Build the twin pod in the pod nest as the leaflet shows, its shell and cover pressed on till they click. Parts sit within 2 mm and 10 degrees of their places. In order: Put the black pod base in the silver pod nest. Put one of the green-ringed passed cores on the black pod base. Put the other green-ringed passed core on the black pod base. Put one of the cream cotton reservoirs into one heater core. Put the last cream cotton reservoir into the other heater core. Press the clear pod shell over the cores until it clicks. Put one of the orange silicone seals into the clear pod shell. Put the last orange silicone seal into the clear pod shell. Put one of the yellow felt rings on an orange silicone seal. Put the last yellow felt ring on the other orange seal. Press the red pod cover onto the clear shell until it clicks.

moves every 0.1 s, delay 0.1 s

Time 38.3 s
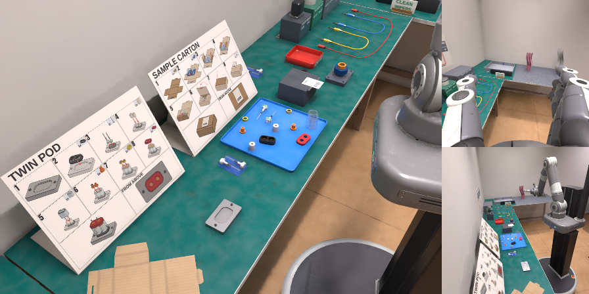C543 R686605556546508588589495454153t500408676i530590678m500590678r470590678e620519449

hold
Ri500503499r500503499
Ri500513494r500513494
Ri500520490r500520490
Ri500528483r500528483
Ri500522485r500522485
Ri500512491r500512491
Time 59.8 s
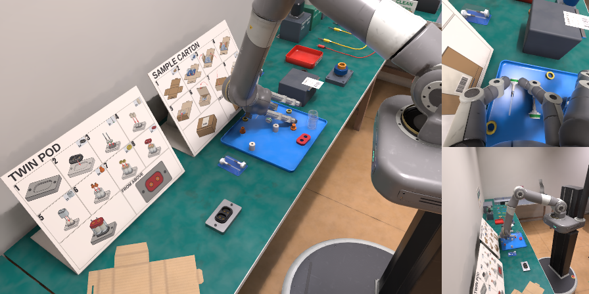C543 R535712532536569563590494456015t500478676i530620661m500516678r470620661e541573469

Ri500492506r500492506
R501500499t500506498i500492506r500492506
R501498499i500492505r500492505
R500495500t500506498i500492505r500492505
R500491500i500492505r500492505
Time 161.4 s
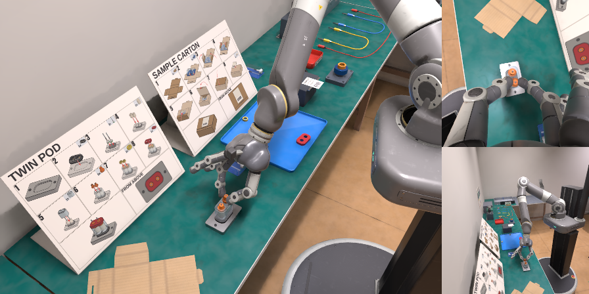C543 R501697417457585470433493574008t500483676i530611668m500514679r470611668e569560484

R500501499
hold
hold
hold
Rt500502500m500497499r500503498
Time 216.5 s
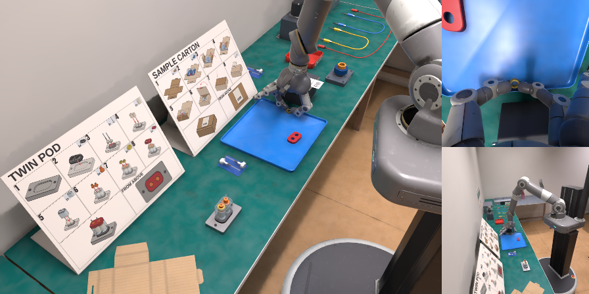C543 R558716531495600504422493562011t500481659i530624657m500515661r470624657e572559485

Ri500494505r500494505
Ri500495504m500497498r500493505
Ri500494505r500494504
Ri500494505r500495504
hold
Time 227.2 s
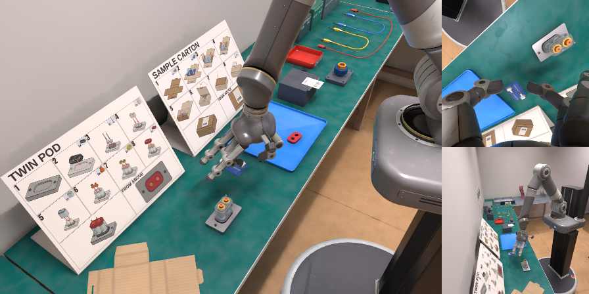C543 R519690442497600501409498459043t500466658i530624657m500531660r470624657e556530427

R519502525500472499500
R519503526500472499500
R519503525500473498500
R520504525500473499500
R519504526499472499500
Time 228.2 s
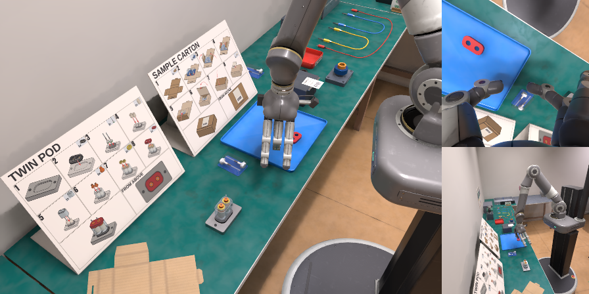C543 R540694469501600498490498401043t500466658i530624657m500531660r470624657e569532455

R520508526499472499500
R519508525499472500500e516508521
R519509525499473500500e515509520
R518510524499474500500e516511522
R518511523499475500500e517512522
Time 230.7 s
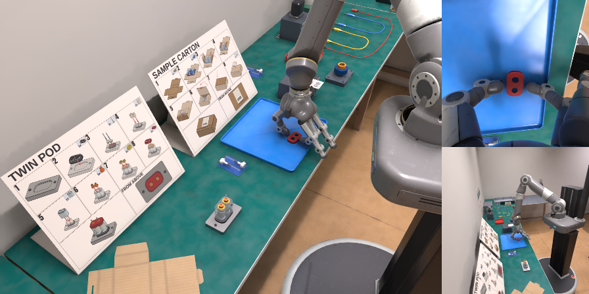C543 R558717493503600496576495435043t500466658i530624657m500531660r470624657e583553486

R500500500
Rt500507500m500496500
Rt500508500m500495500
Rm500495500
Rm500495500
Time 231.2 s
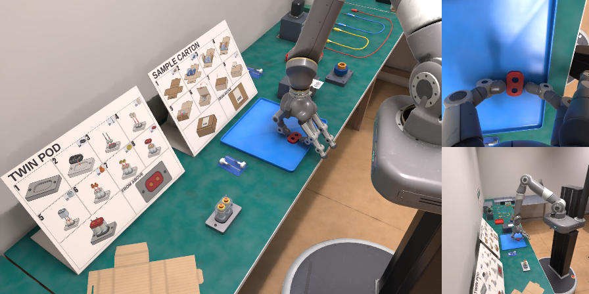C543 R558717493504600496575495435033t500471658i530624657m500528660r470624657e583553486

Rt500502500m500495500
Rt500499500m500500501
Rt500499499i500499501m500498499r500498501
Rt500500499i500494505m500496498r500493506
Ri500493506m500496498r500493506
Rt500503499i500492506m500496499r500492506
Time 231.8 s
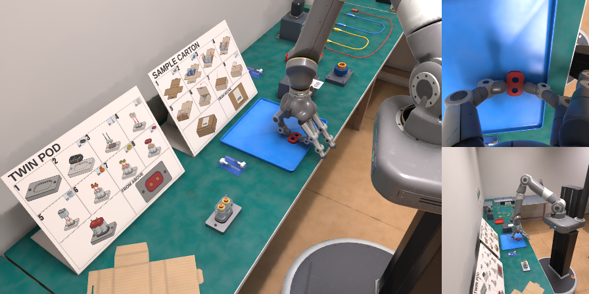C543 R558717493504600496575495434029t500472658i530621660m500524660r470621660e583553486

Ri500492506r500492506
Ri500492506r500492506
Ri500492505m500496499r500492505
R500498500t500503499i500494504r500492505
R500496500i500495503
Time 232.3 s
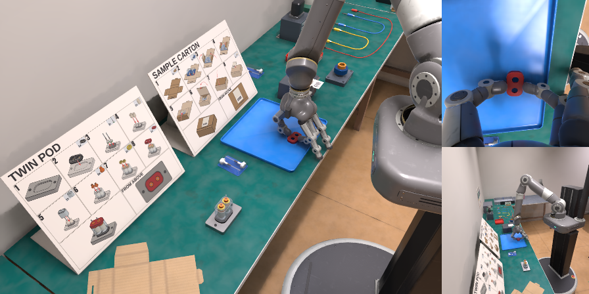C543 R558717493504600496575495435028t500473658i530609669m500523660r470608669e583553486

R500494500i500495503r500496503
R500492500
R500487499m500496498r500498501
R498482497r500499500
R493478491i500499500
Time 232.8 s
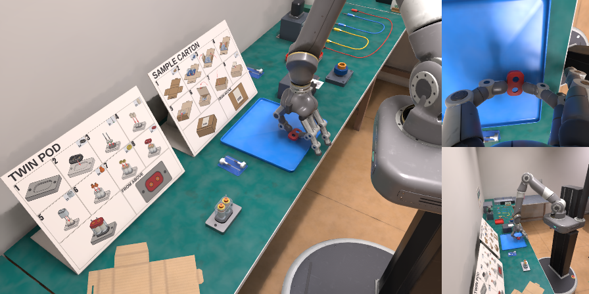C543 R558711493504600497575495435026t500474657i530604672m500523660r470603673e585550484

R488476484500499500500
R481476475
R476478467499498499500
R473481463499498499500
R471484462499498500500
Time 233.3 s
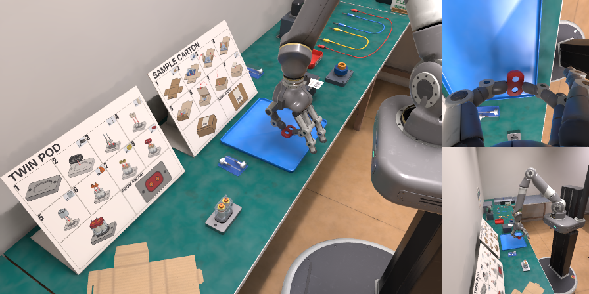C543 R549699480504600497577494436026t500474657i530603672m500523660r470603672e585540475

R470486461499498500500
R470488460499498500500
R470490459499498500500
R469490459500498500500
R469491460500498500500
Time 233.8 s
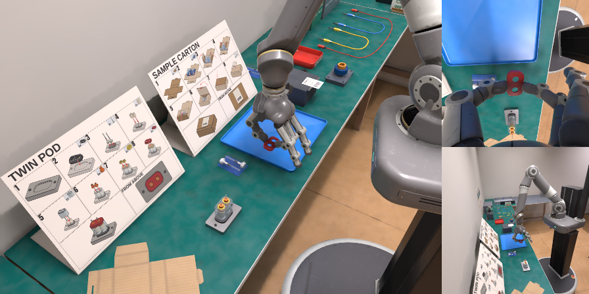C543 R532692458505600496579494439026t500474657i530603672m500523660r470603672e575535463

R469493460499498500500
R470495459499498500500
R470496459499498500500
R469497459499498500500
R469498460499498500500
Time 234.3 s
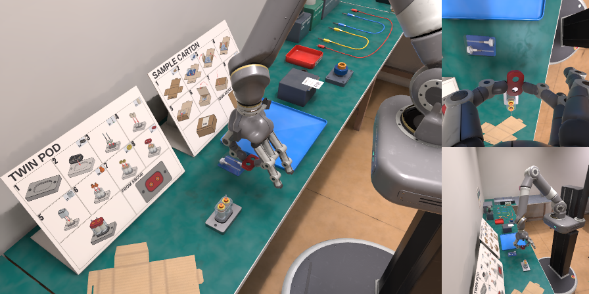C543 R515688435505600496581493442026t500474657i530603672m500523660r470603672e563535454

R470500460500498500500
R472503462500498500500
R476509468499498500500
R481514476
R490518487
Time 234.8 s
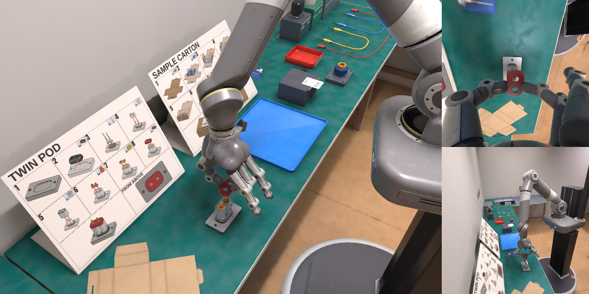C543 R499692414506600495583492445026t500474657i530603672m500523660r470603672e547543444

R498520496500499501500
R501517500
R500512501
R500506500
hold
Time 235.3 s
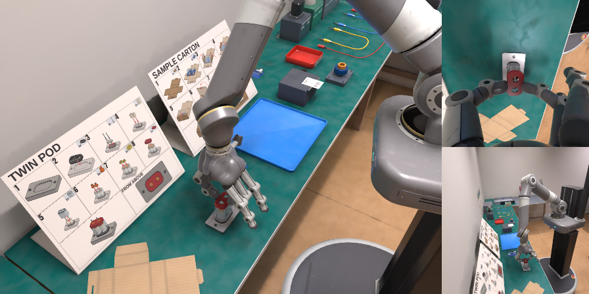C543 R498700413506600495584493446026t500474657i530603672m500523660r470603672e542548444

hold
hold
R500501501499500499500t500503499i500501500m500494497
R499502501499500498500t500506498i500500501m500490496r500499500
R499502501499500498500t500507498i500497502m500488495r500497502
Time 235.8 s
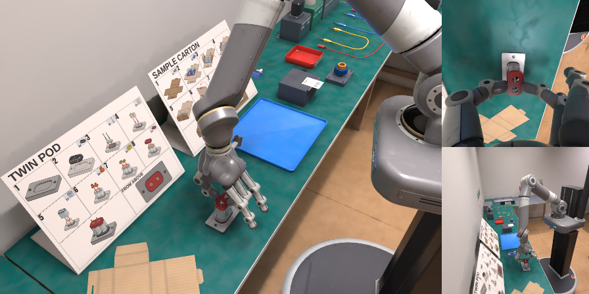C543 R498700413507600495584491446026t500474658i530604672m500523660r470603672e541549445

R499503500i500495502r500495503
R500503500t500508497i500497502m500488494r500494503
R501502500i500496502
R500502500i500496502r500497501
R500502500i500498501r500498501
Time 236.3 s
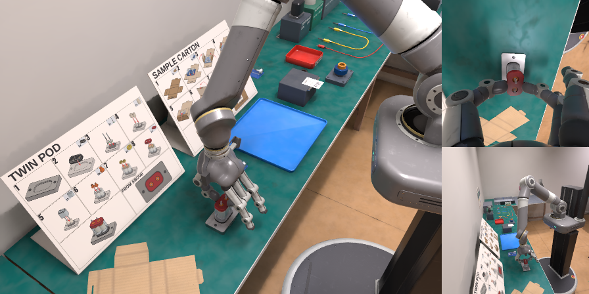C543 R498701413508600494583490446026t500474658i530597675m500523660r470596676e540551445

R500502501i500498501
R500502500
R500502500
R500503500
hold
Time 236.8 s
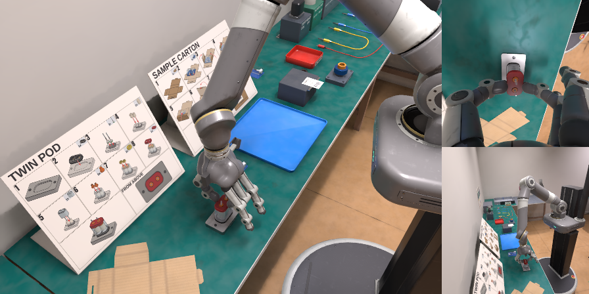C543 R498702413508599494583490446026t500474658i530596676m500523659r470595676e540551445

hold
R500504500
R500505500
R500507500
R501509500
R501510500
R501511500
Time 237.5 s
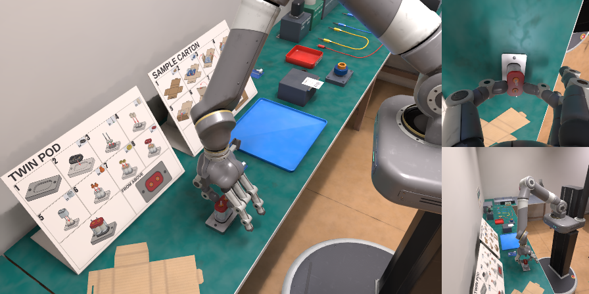C543 R498703413508600494583490446027t500474657i530596676m500524657r470595676e539552445

R501511500
R501512500
hold
hold
R501507500
R501504500
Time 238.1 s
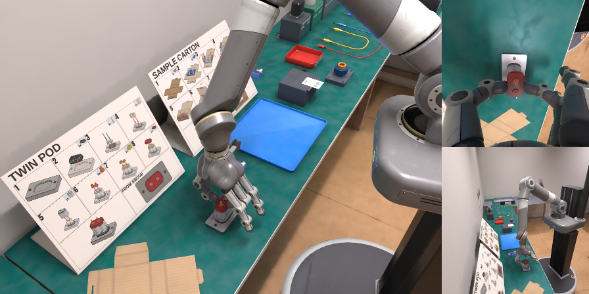C543 R498704413508600494583490446027t500474657i530596676m500524656r470595676e539552445

R501501500
R501499500
hold
R500501500
hold
hold
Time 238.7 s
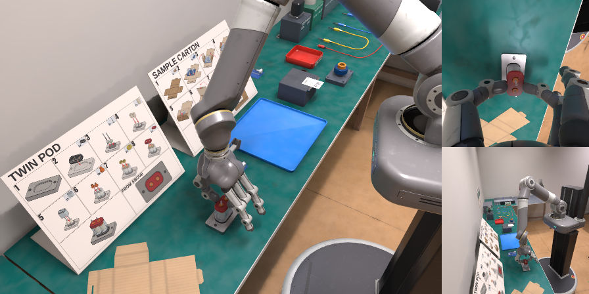C543 R498703413508600494583490446026t500474658i530596676m500523659r470595676e539552445

R500500500
R500499500
R500498500
hold
hold
R500499500
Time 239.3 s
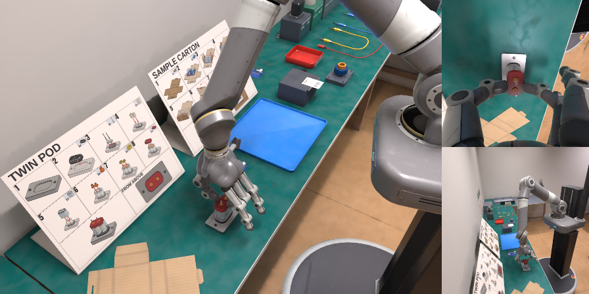C543 R498702413508600494583490446025t500474658i530596676m500523660r470595676e540551445

hold
R501499500
hold
hold
hold
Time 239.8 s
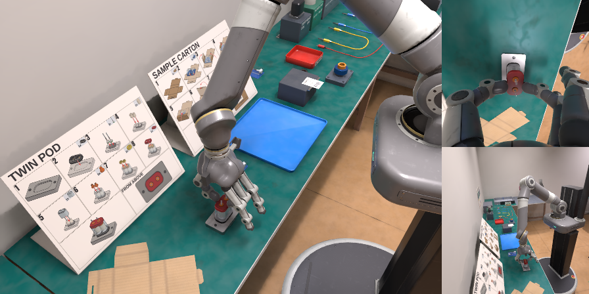C543 R498702413508600494583490446025t500474658i530596676m500522660r470595676e540551445

hold
hold
hold
hold
Rt500507497m500488494
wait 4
R500501500
hold
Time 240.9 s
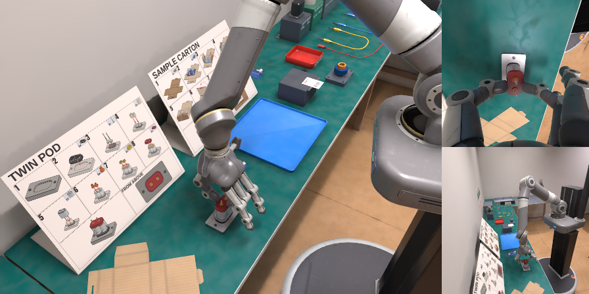C543 R498702413508600494583490446024t500474658i530596676m500521659r470595676e540551445

R500502500
R500502500
R500502500
R500503500
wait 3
Rt500503499m500493497
R500502500t500501500m500499500
Rt500498500m500501500
Rt500497500m500503500
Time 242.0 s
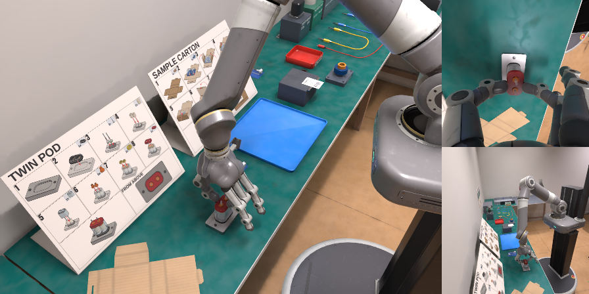C543 R498702413508600494583490446025t500474658i530596676m500522659r470595676e540551445

Rt500495500m500504500
Rt500495500m500505500
hold
Rt500498500i500512493m500502501r500512494
Ri500517490m500501501r500517491
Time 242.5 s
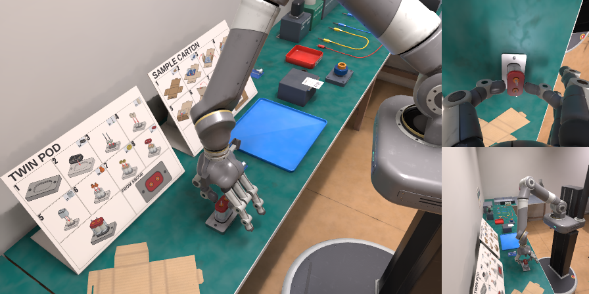C543 R498703413508600494583490446035t500469658i530596676m500527659r470595676e539552445

Ri500517490r500520488
Rt500501500i500516489r500516489
R501499500t500501500i500513490r500513490
Rr500509493
R500499500i500505495
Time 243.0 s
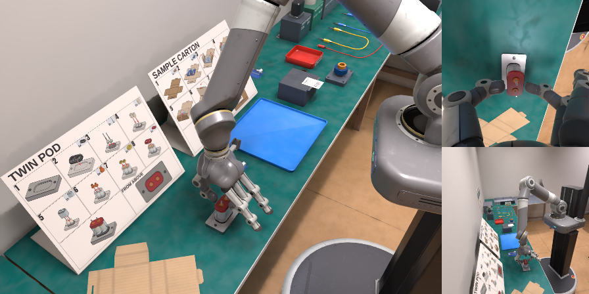C543 R498703413508600494583490446036t500469658i530619662m500528660r470619662e540551445

R500497500r500502498
R500493500
R500488500i500502499r500501499
R500482500
R500477501
